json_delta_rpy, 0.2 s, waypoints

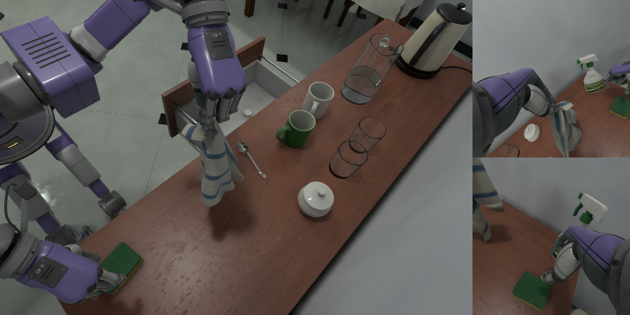R 529 28 983, 2 27 -96, 97 23 8, 32, tips 15 14 125, 15 79 126, 7 44 74, -10 40 66. L 520 282 1194, 9 -18 -98, -95 28 -14, 0, tips 15 -37 125, 17 -50 125, 7 -45 63, -10 -43 56. Camera 728 101 1545, -32 41 -85, 70 71 8

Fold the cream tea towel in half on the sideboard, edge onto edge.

{"right": {"position": {"x": 0.0, "y": -0.1, "z": 0.0}, "grip": 0.33, "thumb": {"thumb_x": 0.1, "thumb_y": -0.3, "thumb_z": 0.0}, "index": {"index_x": 0.0, "index_y": 0.2, "index_z": 0.0}, "middle": {"middle_x": 0.0, "middle_y": 0.0, "middle_z": 0.1}, "ring": {"ring_x": 0.0, "ring_y": -0.1, "ring_z": -0.1}}, "left": {"position": {"x": 0.0, "y": 0.0, "z": -0.6}, "rotation": {"roll": 0.0, "pitch": 0.0, "yaw": 0.1}, "thumb": {"thumb_x": 1.2, "thumb_y": -13.6, "thumb_z": -4.3}, "index": {"index_x": 2.3, "index_y": 11.3, "index_z": -4.3}, "middle": {"middle_x": 0.0, "middle_y": 0.0, "middle_z": -0.1}, "ring": {"ring_x": 0.0, "ring_y": 0.6, "ring_z": 0.2}}}
